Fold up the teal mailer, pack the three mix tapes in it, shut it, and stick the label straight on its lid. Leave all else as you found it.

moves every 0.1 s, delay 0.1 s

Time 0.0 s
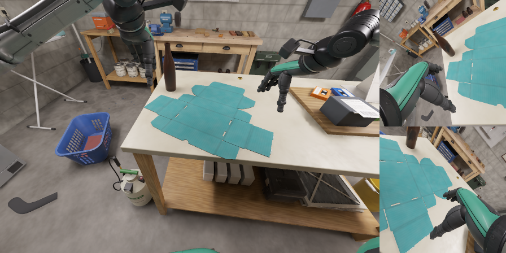C544 R566560349500600501487499599096t515488623i521606624m504606625r487607622l472604602e619505255 L472543353501600500512500401096t515512623i521394624m504394625r487393622l472396602e411530283 E493536

hold
R500496499 L500496499
R500489499e500491498 L500488499e506502501
R500480499501500500500e499482498 L501479499501500500500e511500501
R500473499e498474497 L501473498e514495500
R500475498e498474498 L500475498e512491499
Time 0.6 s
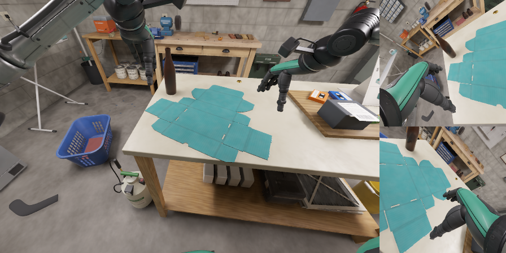C543 R566558350500600502487498599096t515488623i521606624m504606625r487607622l472604602e618506255 L472542355501600500512500401096t515512623i521394624m504394625r487393622l472396602e413534285 E493536

R500477499e498475499 L500477499e510489498
R500480501e498475499 L500481501e508487497
R500480501e498475499 L500481501e508487497
R500480500e498475500 L500481501e509488497
R500480500e497474500 L500480500e510488497
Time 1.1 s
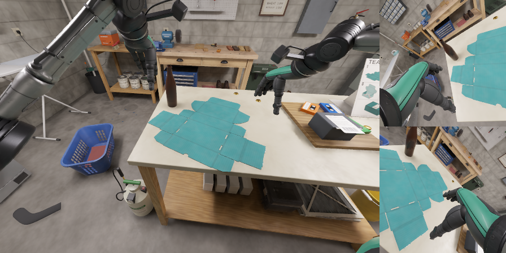C541 R565559355500600502487498599096t515488623i521606624m504606625r487607622l472604602e617506259 L472543359501600500512500401096t515512623i521394624m504394625r487393622l472396602e418541288 E493536

R500484500e497475501 L500484500e510491497
R500492500499500500500e498483502 L500492500e510499498
L500499501e508504500
R500502501
hold
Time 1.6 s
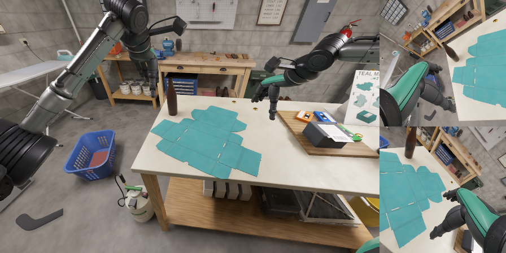C539 R565563358500600501487499599096t515488623i521606624m504606625r487607622l472604602e615504263 L471547362501600500512500401096t515512623i521394624m504394625r487393622l472396602e422547290 E493536

L500498500500500500500
hold
R500498499 B500498494
B499493480
L501499500 B498486461
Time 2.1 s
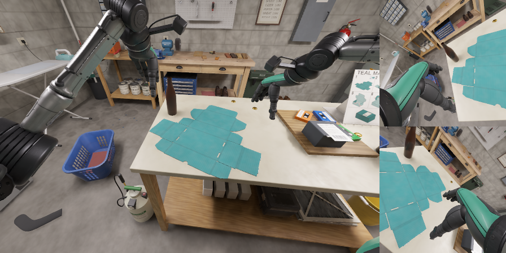C539 R565563358500600501487499599096t515488623i521606624m504606625r487607622l472604602e615505263 L471547362501600500512500401096t515512623i521394624m504394625r487393622l472396602e422547290 E493536

B497480447
B497477440
B497478442
B498483451
L495499499500500500500 B499489468
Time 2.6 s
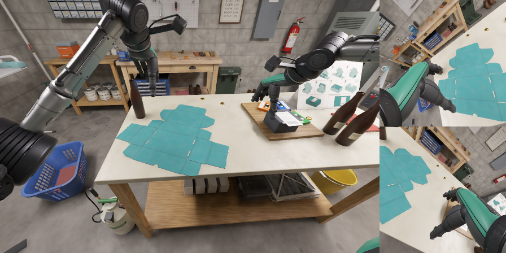C539 R565563358499600501487499599096t515488623i521606624m504606625r487607622l472604602e612505264 L471546362500600500512500401096t515512623i521394624m504394625r487393622l472396602e418547288 E493536

hold
L494500500
hold
hold
hold
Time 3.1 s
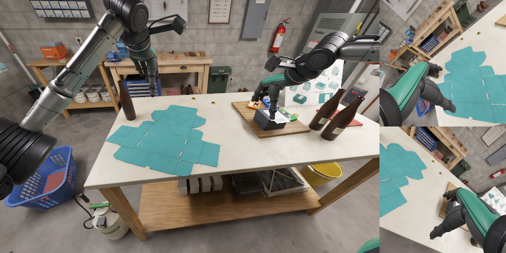C539 R565562358500600501487499599096t515488623i521606624m504606625r487607622l472604602e616505262 L471547362501600500512500401096t515512623i521394624m504394625r487393622l472396602e423547290 E493536

hold
hold
hold
hold
E509510
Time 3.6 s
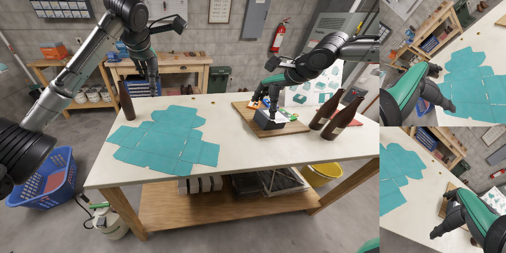C539 R565563358500600501487499599096t515488623i521606624m504606625r487607622l472604602e615505262 L471546362501600500512500401096t515512623i521394624m504394625r487393622l472396602e422547290 E493536

E523527
E533539
E529535
hold
hold
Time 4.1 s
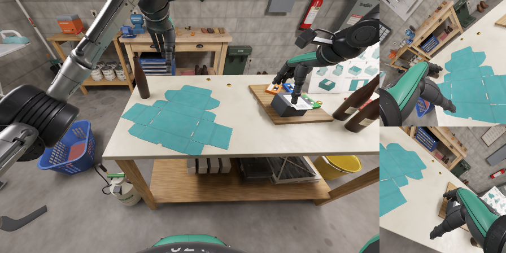C547 R579560351500600501498499600096t515488623i521606624m504606625r487607622l472604602e618502251 L486544366501600500501500400096t515512623i521394624m504394625r487393622l472396602e430544300 E499544

hold
hold
hold
hold
Lt510498501i501494498m500504500r500504500l500503501
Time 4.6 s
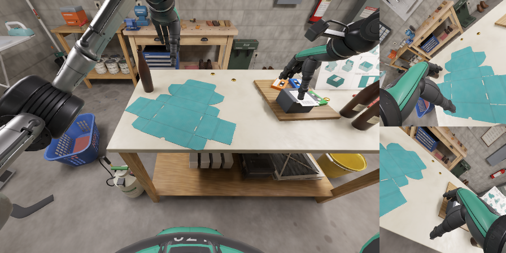C548 R581559350500600501500499600096t515488623i521606624m504606625r487607622l472604602e619501249 L489543366501600500499500400096t515512623i521394624m504394625r487393622l472396602e431544301 E500545

Lt518491501i502494497m500515501r500511502l500512506
Lt516480502i502494497m499515501r499515503l496513506
Lt508467503i502494497m498510502r496515502l497513505
Lt501465499m500515498r497515501l497514504
Lt500463494i501494497m501515498r499515500l498514503
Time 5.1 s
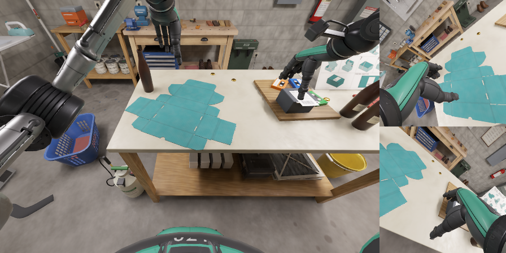C548 R581559350500600501500499600096t515488623i521606624m504606625r487607622l472604602e619501249 L489543366501600500499500400071t533486627i523391623m503409627r485411624l469411609e431544301 E500545

Lt500465489i501494497m502514498r501515499l499514502
Lt500467484i501494497m501514496r501514498l501513501
Lt500470480i501494497m501514496r502514497l503512500
Lt500474478i500494497m500513495r502514496l504512499
Lt499480478i500494497m500513494r502513495l505512498
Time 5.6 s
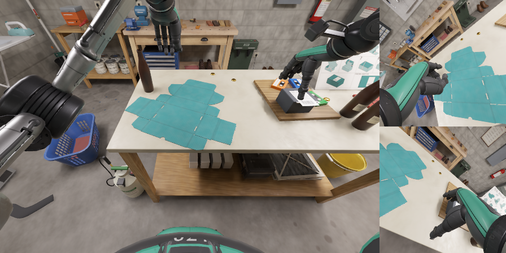C548 R581559350500600501500499600096t515488623i521606624m504606625r487607622l472604602e619501249 L489543366501600500499500400003t532429603i524386621m505436621r487436621l470435612e431544301 E500545

Li500494497m500512494r502513495l505511497
Li501494497m500511493r501512494l505511497
L497499503i501494496m500511492r501512493l504511496
L491498510500501500500t503500499i501494497m500510492r501511492l503511495e502503500
L480497521500502499500t504500499i500494496m501509491r502511492l504511495e503507499
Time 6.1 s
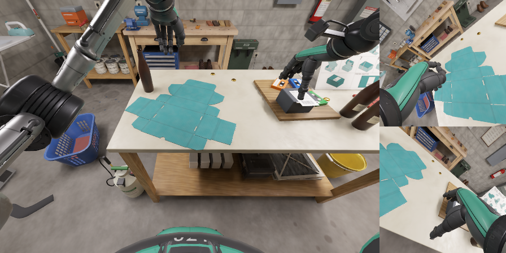C548 R581559350500600501500499600096t515488623i521606624m504606625r487607622l472604602e619501249 L488543367500600500499500400000t532417588i525379617m504453610r488455612l476451607e431544301 E500545

L468500530500503499500t504500498i500495496m501509491r502510491l506510494e505510499
L456507537499504500500t504500498i500494495m500508490r503509491l507509494e505512498
L446520539498505501500t504500499i501493494m500507490r501509490l508509493e506515498
L439535537496506502500t504500499i501491493m500507490r501508490l509506494e506517497
L437551530493507503500t504500500i501491492m500506490r500507490l507501496e506518496
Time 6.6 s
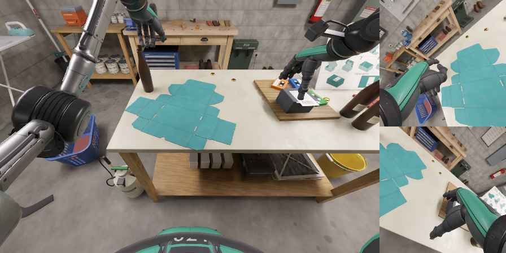C548 R581559350500600501500499600096t515488623i521606624m504606625r487607622l472604602e619501249 L468548384501600497492497400000t539416585i525369609m505466595r492470598l479467598e433548301 E500545

L441564521491509504500t495501501i501492492m500505489r500506490l505501496e506518496
L449571511490510504500t492500503i501494494r500504491l505501496e506517496
L460570503491510503500t492500502i501495494m500501494r500502493l505501496e505516495
L472561497492509502500m500499495r500501494l505501496e504514495
L483545495494507502500i500497496r500500495l505500496e503510497
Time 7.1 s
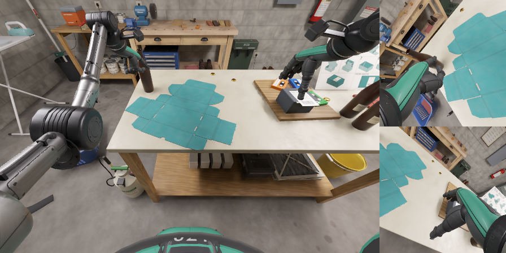C548 R581559350500600501500499600096t515488623i521606624m504606625r487607622l472604602e619501249 L442581390495598480476480405000t532417588i527358599m505472581r492476584l482470593e436556299 E500545

L491525496497505502500m500498496r500500495l505500496e502507498
L497509498m500498496r500499495l505500496
Li500496495m500498496r500499495l505500496
L500499500m500498497r500499496l505500496
Li500498497m500498496r499499496l505500496
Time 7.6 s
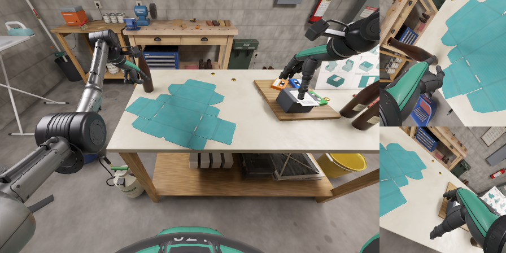C548 R581559350500600501500499600096t515488623i521606624m504606625r487607622l472604602e619501249 L438590389492597477471476407000t532417588i527355595m505469574r492475576l483471588e437559298 E500545

Rt516507501i501508497m500490501r500494500l500493504 Li501500500m500498497r499499496l505500496
Rt518513501i502506497m500485501r499485503l498489505 Li500502502m500498497r499499496l505500496
Rt514527503i503506498m499485501r498485503l496487506 Li500503503m500497497r500498496l505500496
Rt504533501i502506497m499485499r496485501l497487505 Lm500497497r500498496l504500496
Rt501536497m500485498r498485500l498486504 Lm500497497r500498496l504500496
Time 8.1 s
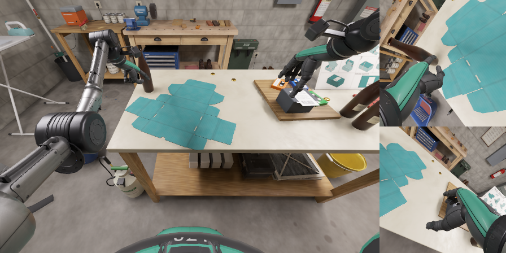C548 R581559350500600501500499600078t532507626i523611622m503591626r486592624l469592608e619501249 L438590389492597477471476407000t532417588i527357597m505465569r492472570l484471584e437559298 E500545

Rt501536492i501506497m501486498r500485499l499486503 Lm500497497r499498496l504500496
Rt501534487i501507496m501486497r501486498l500486502 Lm500497497r499498496l503500496
Rt500531483i501507496m501486496r502486498l502487501 Lm500497498r499498497l503500496
Rt499528479i500506496m501487495r502486497l503487500 Lr499498497l503500496
Rt499524476i500507495m500487494r502487496l504488499 Lm500499499r499497497l502500496
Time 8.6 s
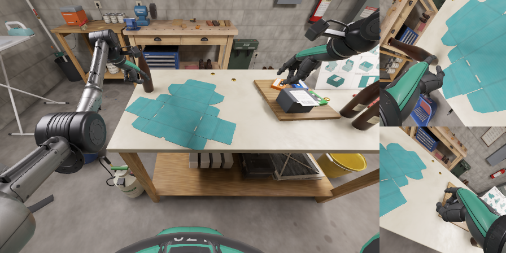C548 R581559350500600501500499600017t533562610i525622616m504567622r486569622l469570613e619501249 L438590389492597477471476407000t532417588i527357597m505460565r491468564l484472579e437559298 E500545

Rt499517480i500506495m500488493r502487495l505488498 Lr499497497l502500496
Rt500509488i501508494m500488493r502487494l505489497 Lr500497497l502500496
Ri501509492m500489492r501488494l505489497 Lr500497497l501500496
Rt503501498i501509492m500490492r501488493l504489496
R503499499500501500500t504500499i501508492m501490491r501489492l503489495 Ll500499497
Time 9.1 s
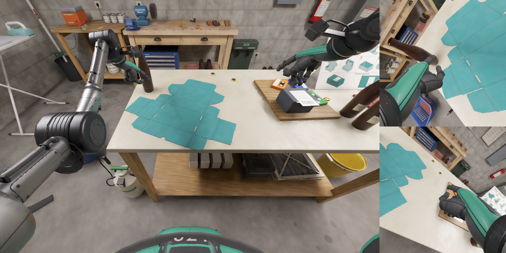C548 R581559350500600501500499600000t532583588i526634607m504548610r488548613l477552609e619501249 L438590389492597477471476407000t532417588i527357597m505460564r491463559l484473574e437559298 E500545

R508498498500502500500t504500499i501508492m500491491r502490492l505490495 Ll500499497
R516497497500504501500t504500499m500492491r501490491l506490494 Ll500499497
R523497496500506501500t504500499i500503496m500493490r501491491l507491494e509514490 Ll500499496
R529498494499507501500t504500499m500493490r501492490l507492494e511519488
R534498491498508502500t504500499m501494490r501493490l507495495e512524486 Ll501499496
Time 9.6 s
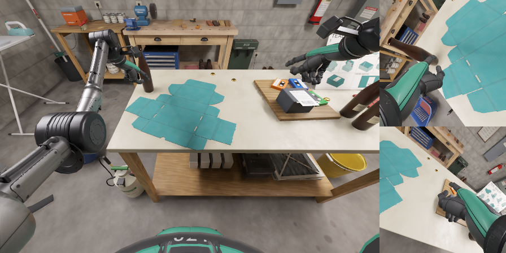C548 R589558349499600501507499600000t539584585i527643597m505534595r491531600l476536602e621504246 L438590389492597477471476407000t532417588i527357597m505460564r491463559l482471569e437559298 E500545

R537501488497509503500t495499502m501495490r501493489l506498496e512528486 Ll501499497
R538505486497510504500t491500502m500497491r501495490l505499497e512535485 Ll500499497
R536510484496510505500t491500502m500499493r501497492l505499497 Ll500499497
R532516483494510507500m500500494r500499494l504499497 Ll500498497
R526520483493508508500m500501495r500500495l504500497 Ll500498497
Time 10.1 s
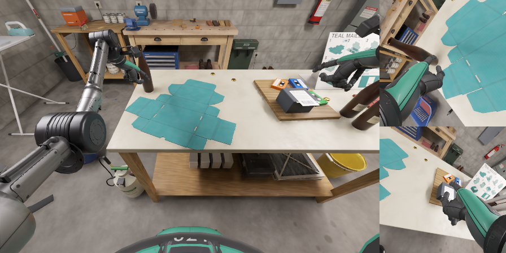C548 R607561342491600497523506597000t532583587i526643596m505529581r492523584l482532596e627521239 L438590389492597477471476407000t532417588i527357597m505460564r491463559l482470564e437559298 E500545

R519525485492505508500m500502496r500500495l504500497e500553501 Ll500498497
R512528490492500508500m500502496r500501495l504500497e495553508 Ll500498497
R502529497493495507500m500502496r500501495l504500497e490551515 Ll500498497
R491529505495489505500m500502496r500501496l504500496e484551525 Ll500498497
R480526515496483503500m500502497r500501496l504500496e479546533 Ll500498497
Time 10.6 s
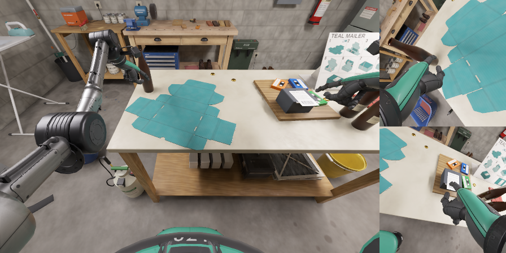C548 R613574337477596484522521595000t532583587i526643596m506531573r492525577l483530592e626548240 L438590389492597477471476407000t532417588i527357597m505460564r491463559l481467559e437559299 E500545

R470520523498477500500m500503497r499501496l504500496e473539542 Ll500498498
R461512529500473498500m500503497r499501496l504499496e469530547 Ll500498498
R453505531502471497500m500503497r499502496l504499496e466522550 Ll500498498
R448498531502470495500m500503497r500502496l504500496e463513551 Ll499498498
R445492529502469494500m500503497r500502496l504500496e461505549
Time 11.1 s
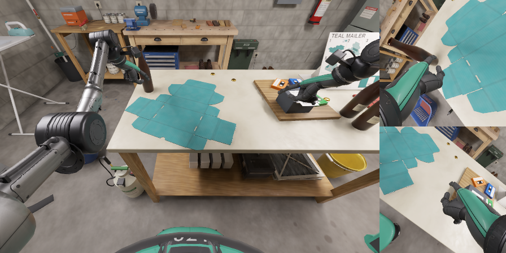C548 R595582349487596474480523595000t532583587i526643596m506536568r491528571l483529587e612567262 L438590389492597477471476407000t532417588i527357597m505460564r491463559l480464556e437559298 E500545

R445487524502470493500m500503497r500502496l504500496e461498545 Ll500499499
R448486518501472493500m500503497r499502496l504500496e462495540
R452485513500474492500r499502497l503500496e465492534
R458485509500477493500r499502497l503500496e468491528
R465485506500481494500r499503497l503500496e472490522
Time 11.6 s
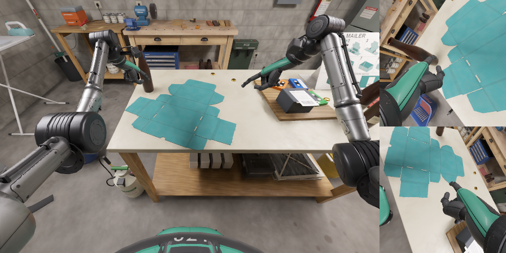C548 R570575360513596475439528574000t532583587i526643596m506540564r491531565l484528583e593566284 L438590389492597477471476407000t532417588i527357597m505460564r491463559l479463555e437559298 E500545

R471488503499484495500r500503497l503500496e476491517
R478490501499488495500r500503497l503500496e482493513
R486494500499492497500r500503497l502500496e488495508
R493496500500496498500r499503498l502500496e494497504
Rl501500496
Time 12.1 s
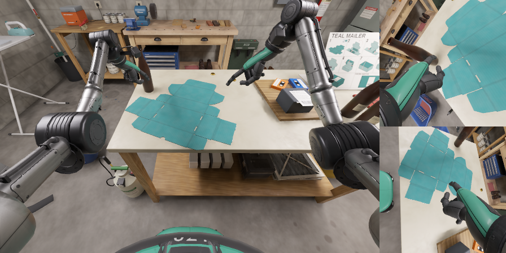C548 R558570361526594478426534558000t532583587i526643596m506540564r491537560l484528577e582562292 L439590389492597477471476407000t532417588i527357597m505460564r491463559l479463555e437559298 E500545

Rl501500496
Rl501500496
Rl500500496
Rl500500496
Rl500501497
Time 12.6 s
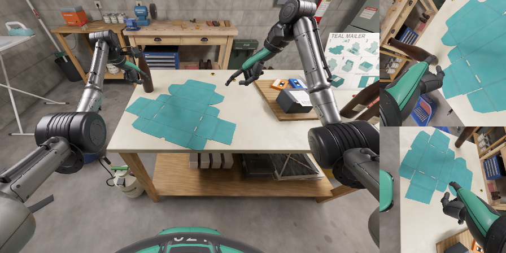C548 R558570361527594479426534558000t532583587i526643596m506540564r490538559l483528572e581562292 L438590389492597477471476407000t532417588i527357597m505460564r491463559l479463555e437559298 E500545

Rl501501497
R501499500l501501497
Rl500501497
Rl500501497
Rl500501497
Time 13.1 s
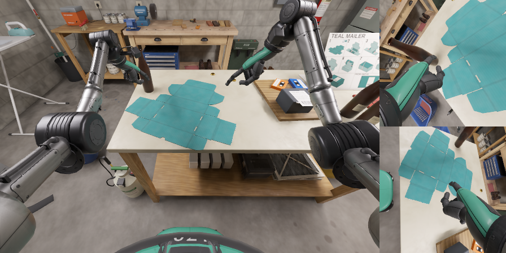C548 R558570361527594479426534558000t532583587i526643596m506540564r490538559l482529567e581562292 L438590389492597477471476407000t532417588i527357597m505460564r491463559l479463555e437559298 E500545

R500501499l501502497 L500501500
R500518499l500502497e509506494 L501517501
R500539500l500502497e518511487 L502539501500500499500
R501554500l500502497e518516483 L502550502
R501556500500501501500l500502497 L502546502
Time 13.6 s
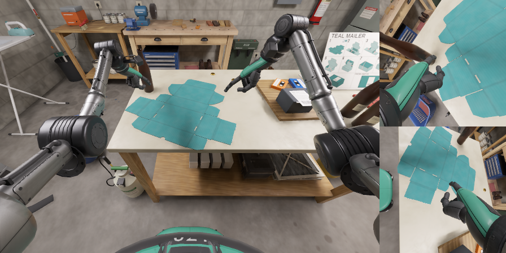C548 R558580361527594479427535558000t532583587i526643596m506540564r490538559l481531563e584563290 L439600389493597476471476407000t532417588i527357597m505460564r491463559l479463555e438561298 E500545

R500556499l500502497 L501530501
R500555499l500502497 L500515500
R501547499l500502497 L500506501
R501537499l500502497 L500508500
R500527500l500502497 L500512500
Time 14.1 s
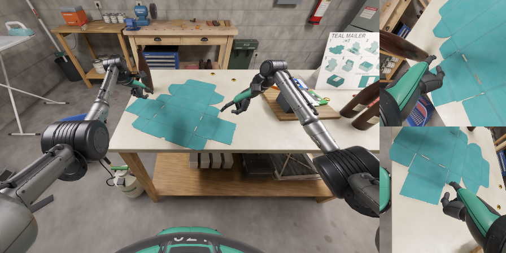C548 R559607361526594478427534559000t532583587i526643596m506540564r490538559l480534558e587573283 L440612390493597477471476407000t532417588i527357597m505460564r491463559l479463555e438564296 E500545

R499521500l500502498 L500516500
R500516500l500502498 L500515499
R500513499 L500512500
R500507499l500501499 L500507500
Ri501499502 L500502500
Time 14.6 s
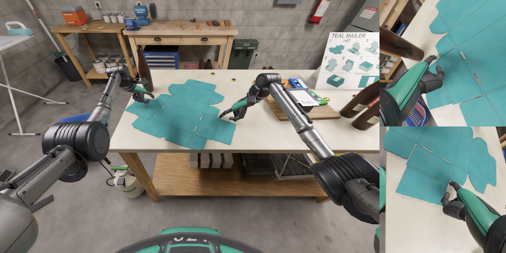C548 R559616362526594479427534559000t532583587i526644595m506540564r490538559l479537555e586576281 L440619390493597477471476407000t532417588i527357597m505460564r491463559l479463555e438564296 E500545

Ri502497504
Ri502496505
R500502500499500499500i503495506
R499502498 L500501497
R498502495499499498500i502495505 L501502490
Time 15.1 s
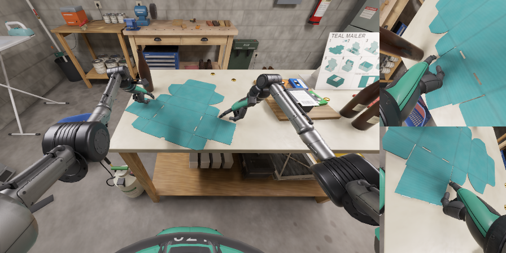C548 R559616362525595480426532560000t532583587i527643597m506540564r490538559l479537555e586577280 L440619390493597477471476407000t532417588i527357597m505460564r491463559l479463555e438564296 E500545

R499502492498498498500i502498501 L500502481500502500500
R503502489i502501498 L496501475499507501500e491529481
R506502487i501500498 L491500472497512501500i500501502e482521482
R508501487i500499501 L489498472496517501500i500503504e477513485
R509501488i499497504 L488498472496519501500i500504505e478510488
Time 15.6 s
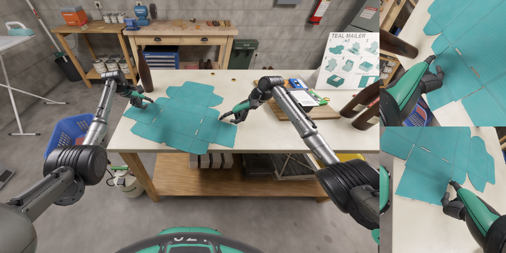C548 R560616358526594480426533558000t532583587i528645594m506540564r490538559l479537555e588578277 L437619379490597477461475411000t532417588i526355595m505460564r491463559l479463555e435576288 E500545

R508500488i498496505 L489499473495520502500i501505506
R508501488i497496505 L490499474495520502500i502505505
R508501488i498496505 L491499475495520502500i503505505
R508501488i499496505 L492500475496519503500i503502502
R507501488i502496505 L494500473496517503500
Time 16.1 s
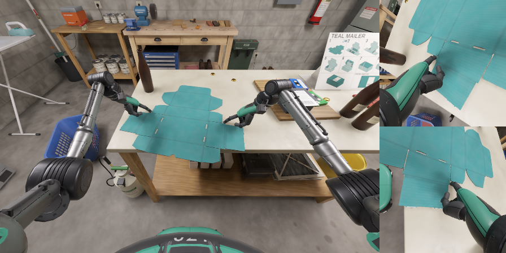C548 R563616352526594480426533558000t532583587i525644595m506540564r490538559l479537555e593580272 L431617367479595479435470431000t532417588i528358598m505460564r491463559l479463555e426581282 E500545

R507502488i504496505 L497501468496513502500i501501500
R507501487i506495506 L500501461i500500499
R506501487i506494506 L503502461i499500500
R505502488i504494507 L504501466498501501500i498501502
R504502492i501495505 L503501477i499503504
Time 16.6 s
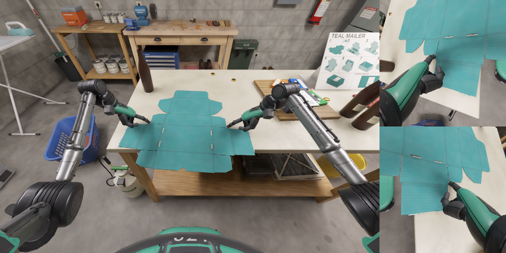C548 R566616346526595480426532559000t532583587i530643598m506540564r490538559l479537555e597581267 L431617350475595480426468441000t532417588i526355594m505460564r491463559l479463555e421589271 E500545

R502502496i497496504 L501501489i500505506
Ri495504495 Li502506507
Ri493505494 Li504507508
Ri492504494 Li505508508
R501495500499500499500i494504494 L501496499i506506506
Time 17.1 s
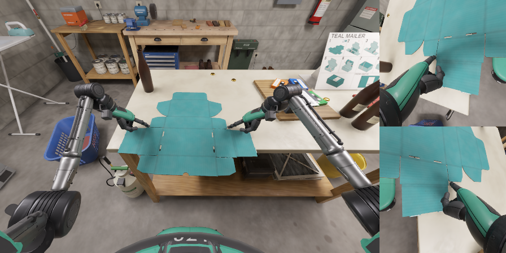C548 R567616345526594479426533558000t532583587i524646593m506540564r490538559l479537555e598581265 L431617346475595480426468441000t532417588i527357598m505460564r491463559l479463555e420592266 E500545

R501484501500499500500i499504494 L503485498499501501500i505504504
R502481505502497503500i505504495 L514481495502501497500i502501501
R505490510504494508500i506499502 L530486489506501492500i497497497
R507501514506492512500i504496506 L543496483509502487500i496496496
R508508515507490514500i501495506 L548501480510502485500
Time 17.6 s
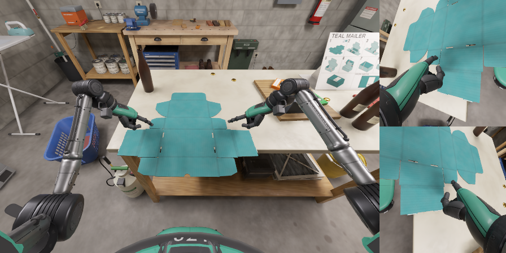C548 R568611348520597484420525555000t532583587i526649590m506540564r490538559l479537555e599579266 L440611342481597485423476441000t532417588i529359600m505460564r491463559l479463555e422593265 E500545

R508510516508489514500i500498503 L550503480511502484500i498498498e513519465
R508511517508489514500i500498502 L551504480511502484500e510516463
R508510518508490514500 L550504479511502484500e504512462
R508510517508490514500 L550504479510502484500e505510461
R507509514507491512500 L551505479510502483500e502507461
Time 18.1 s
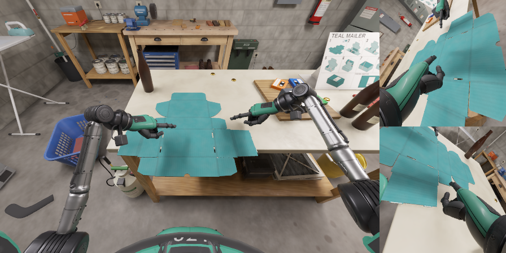C548 R572617358494600500408494538000t532583587i526644596m506540564r490538559l479537555e596580269 L469613332511599507419513443000t532417588i527356597m505460564r491463559l479463555e429603243 E500545

R505505509505494508500 L551505479511502483500e505506461
R502503505503497504500 L550505479511502484500e500503463
L549504480511502484500e502501466
L540504484509502486500e499499475
L526503489506501491500e497499485
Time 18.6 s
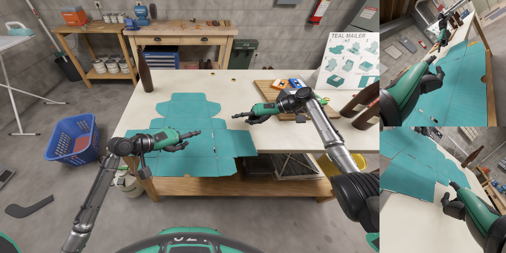C548 R572619361486599505406485532000t532583587i526644596m506540564r490538559l479537555e594579272 L492614324535591523425542450000t532417588i527356597m505460564r491463559l479463555e429605229 E500545

L513502495503501496500e495499493
Le497499497
L500500500501500499500
hold
L500500499500500500500
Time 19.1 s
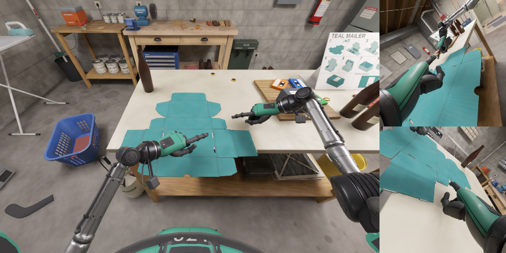C548 R573619361486599505406485532000t532583587i526644596m506540564r490538559l479537555e594579272 L498615322541587526427549452000t532417588i527356597m505460564r491463559l479463555e429604225 E500545

L500500500t501500501m500500501
Lt507496501m500503515r500502504l500500501
Lt515490499m499480551r499497534l501501516
Lt519485493m499425558r495458561l494484542
Lt518485486m499389522r492399539l482442545
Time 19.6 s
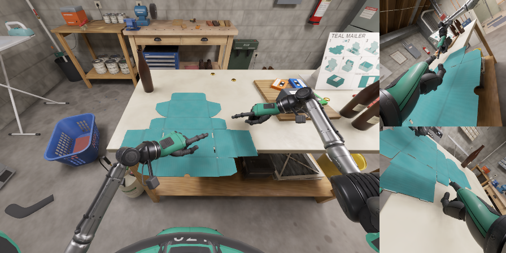C548 R573619361486599505406485532000t532583587i526644596m506540564r490538559l479537555e594579272 L498615322541587526427549452000t543411589i527356597m505455601r490466580l480464565e429604225 E500545

Lt509488486m500413490r493397503l479417514
Ll486433488
Lt499496495m500490491l497473485
Lt499499500m500493493r500495494l501492492
L501512499l501496496
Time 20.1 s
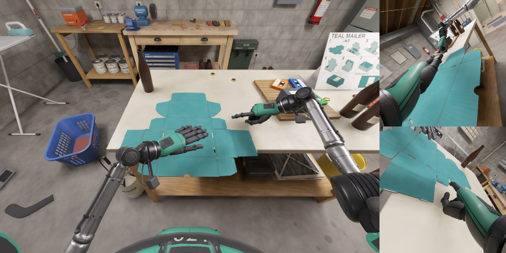C548 R573619361486599505406485532000t532583587i526644596m506540564r490538559l479537555e594579272 L498615322541587526427549452027t556396574i527356597m504351607r482357600l460382589e428604225 E500545

R499500500 L502533498500498500500t499500501l500497497
R499501501 L502545497t498499500l500498499
R498502501500499500500 L501541497500498500500t501500500l500499499
L500530499t499500500
R498501501 L500520500501499500500
